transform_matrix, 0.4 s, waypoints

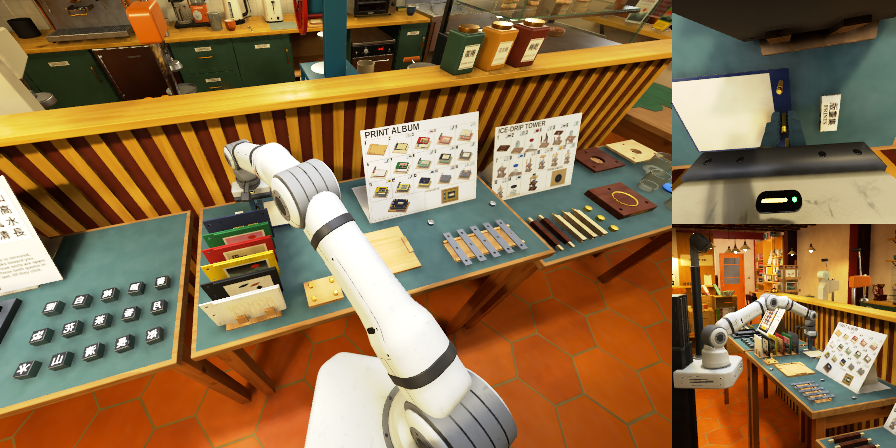R 568 516 27, 0 0 -100, -39 92 0, 10. Base. Head 9 49. Camera 1 162 667, 65 10 -75, 16 -99 0
matrix: -0.922 -0.387 0.003 0.568 -0.388 0.922 -0.004 0.516 -0.002 -0.004 -1.000 0.027; gripper: 0.010
base: 0.000 0.000 0.000
head: 0.156 0.855

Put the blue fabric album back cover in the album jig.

matrix: -0.923 -0.386 0.003 0.568 -0.386 0.923 -0.003 0.515 -0.001 -0.004 -1.000 0.026; gripper: 0.003
